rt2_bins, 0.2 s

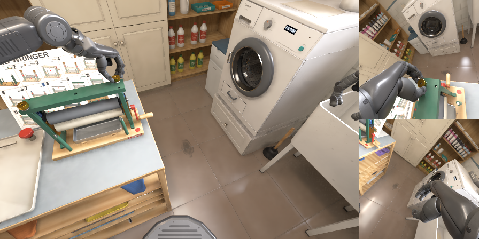R 336 -396 1162, 0 0 -100, 94 34 0, 33, tips 15 23 125, 24 70 126, 6 71 126, -10 40 66, -21 39 60. L 553 230 1093, 0 -1 -100, -84 54 -1, 17, tips 18 -30 124, 24 -65 125, 6 -61 124, -10 -43 56, -22 -42 51. Base. Head 0 50. Camera 72 1 1438, 64 0 -77, 0 -100 0

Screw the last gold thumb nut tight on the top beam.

0 128 128 128 128 128 128 167 128 128 128 128 128 128 128 128 128 128 128 128 128 128 128 128 128 128 128 129 88 250 127 128 128 128 128 128 128 128 128 128 128 128 128 128 128 128 128 128 128 128
